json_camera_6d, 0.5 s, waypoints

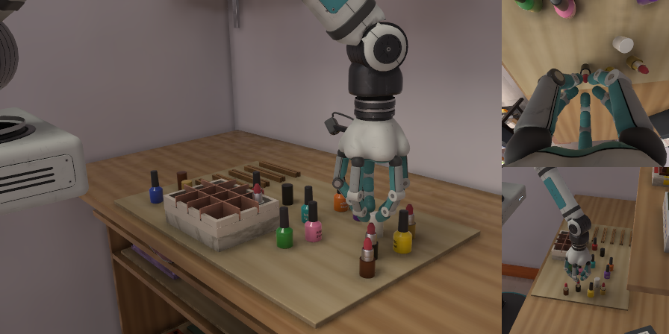R 192 66 808, 4 95 30, 92 8 -39, 24, tips 0 -20 147, 19 -6 146, 12 17 147, -12 16 147, -19 -7 147. Base. Camera 1270, -5 -95 -30
{"arm": {"position": [0.192, 0.066, 0.808], "rotation": [0.396, -0.294, 0.870, 0.917, 0.081, -0.390], "gripper": 0.024, "thumb": [0.000, -0.020, 0.147], "index": [0.019, -0.006, 0.146], "middle": [0.012, 0.017, 0.147], "ring": [-0.012, 0.016, 0.147], "little": [-0.019, -0.007, 0.147]}, "base": [0.000, 0.000, 0.000]}

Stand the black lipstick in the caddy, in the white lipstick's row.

{"arm": {"position": [0.193, 0.089, 0.816], "rotation": [0.396, -0.293, 0.870, 0.917, 0.080, -0.390], "gripper": 0.015, "thumb": [0.000, -0.015, 0.147], "index": [0.015, -0.005, 0.146], "middle": [0.009, 0.012, 0.147], "ring": [-0.009, 0.012, 0.147], "little": [-0.014, -0.005, 0.147]}, "base": [0.000, 0.000, 0.000]}
